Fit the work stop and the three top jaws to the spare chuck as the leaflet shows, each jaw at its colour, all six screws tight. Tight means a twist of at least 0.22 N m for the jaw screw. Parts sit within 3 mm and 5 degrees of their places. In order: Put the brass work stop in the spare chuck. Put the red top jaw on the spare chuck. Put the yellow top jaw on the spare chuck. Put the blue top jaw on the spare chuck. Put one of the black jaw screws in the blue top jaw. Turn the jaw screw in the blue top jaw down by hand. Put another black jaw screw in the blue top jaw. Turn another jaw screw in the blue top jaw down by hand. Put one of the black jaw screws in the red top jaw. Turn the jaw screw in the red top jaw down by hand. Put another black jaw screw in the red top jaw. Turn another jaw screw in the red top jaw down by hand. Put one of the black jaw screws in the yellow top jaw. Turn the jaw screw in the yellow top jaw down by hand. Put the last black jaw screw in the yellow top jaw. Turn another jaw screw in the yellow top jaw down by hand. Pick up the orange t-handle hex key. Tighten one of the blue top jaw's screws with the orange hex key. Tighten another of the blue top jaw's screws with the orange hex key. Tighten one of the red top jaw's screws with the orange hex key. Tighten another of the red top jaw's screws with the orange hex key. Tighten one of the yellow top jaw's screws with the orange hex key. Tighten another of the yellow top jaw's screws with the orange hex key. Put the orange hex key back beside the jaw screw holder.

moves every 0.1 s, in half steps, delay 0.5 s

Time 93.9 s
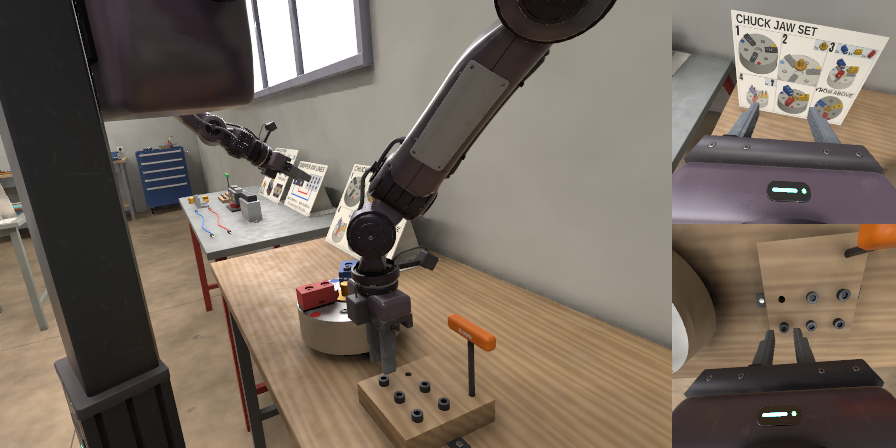C515 R507599392500600500541500409026e547479347 L470547561570557544553500415070e366456517

hold
R500498498500500500474
hold
R500500498
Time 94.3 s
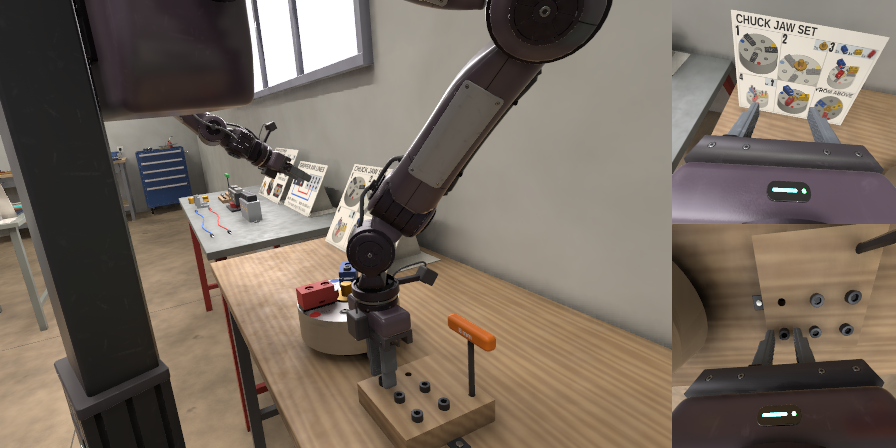C515 R507605392500600500542500409026e547483350 L470547561570557544553500415070e366456517

hold
hold
hold
R500498498
R500486498
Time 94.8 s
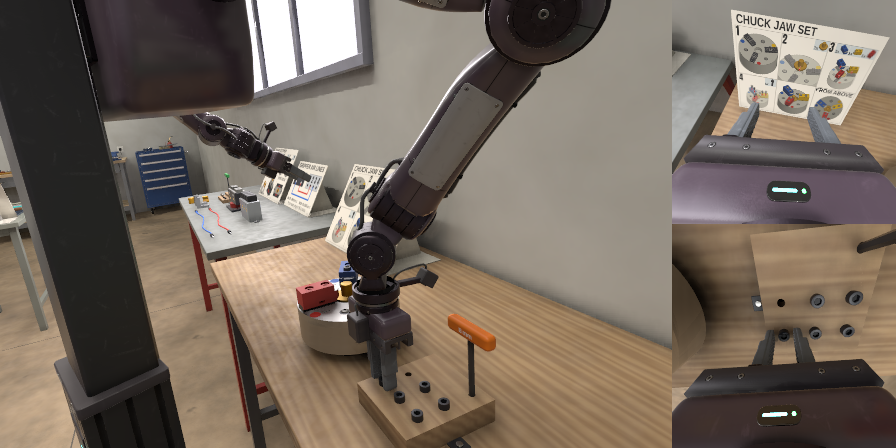C515 R507605392500600500541500409026e547483350 L470547561570557544553500415070e366456517

R500472498
R500460498
R500454498
R500458498
R498468498
